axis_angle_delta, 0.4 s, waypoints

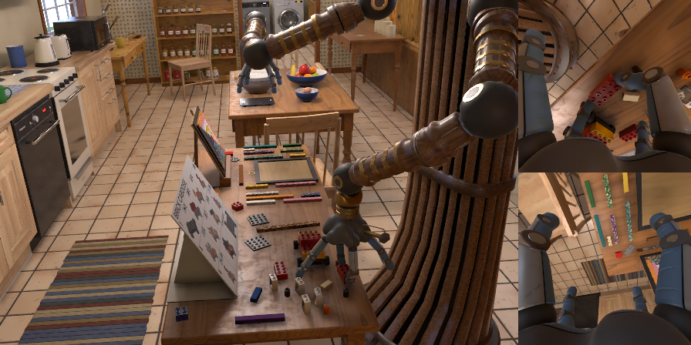R 259 -852 1074, 0 0 -100, 98 18 0, 195, tips 0 -110 179, 109 0 179, 0 109 179, -109 0 179. L 487 218 791, 0 0 -100, 31 95 0, 57, tips 0 39 177, 128 0 171, 0 -38 177, -130 0 170. Base. Camera 1150 1199 1598, -36 -85 -39, -91 41 -4

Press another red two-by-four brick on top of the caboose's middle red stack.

right position: 0.1 0.0 0.0; rotation: 0.15 0.20 0.97 0.9; thumb: 0.0 0.0 0.0; index: 0.0 0.0 0.0; middle: 0.0 0.0 0.0; ring: 0.0 0.0 0.0
left position: 0.0 0.0 3.2; rotation: -0.64 0.77 0.06 0.5; gripper: 4.3; thumb: 0.0 -2.1 -1.0; index: -0.7 0.0 0.4; middle: 0.0 3.0 -1.4; ring: 0.6 0.0 0.3
base: 0.0 0.0 0.0
